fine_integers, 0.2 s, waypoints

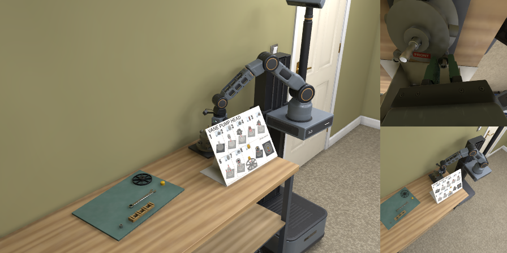R -130 -483 112, 0 0 -100, -35 94 0, 21. Base. Camera 1281 -1856 1097, -70 57 -43, 64 77 -2
-12963,-48259,11165,5503,-30919,15,2124,0,0,0

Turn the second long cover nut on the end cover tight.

-12959,-48261,11188,5470,-30922,22,24,0,0,0
